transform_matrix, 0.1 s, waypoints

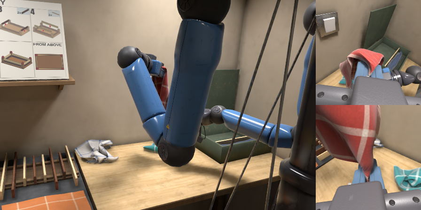R 501 52 181, 63 71 -31, 75 -66 0, 10. L 485 99 399, 55 -78 -31, -82 -58 0, 7. Base. Camera -424 577 549, 85 -45 -26, -45 -89 5
right matrix: 0.201 0.748 0.633 0.501 0.230 -0.664 0.711 0.052 0.952 0.003 -0.305 0.181; gripper: 0.010
left matrix: 0.181 -0.817 0.547 0.485 -0.253 -0.576 -0.777 0.099 0.951 0.003 -0.311 0.399; gripper: 0.007
base: 0.000 0.000 0.000

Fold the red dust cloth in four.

right matrix: 0.210 0.746 0.631 0.500 0.239 -0.665 0.707 0.051 0.948 0.002 -0.318 0.181; gripper: 0.005
left matrix: 0.183 -0.817 0.547 0.486 -0.255 -0.577 -0.776 0.099 0.949 0.002 -0.314 0.398; gripper: 0.008
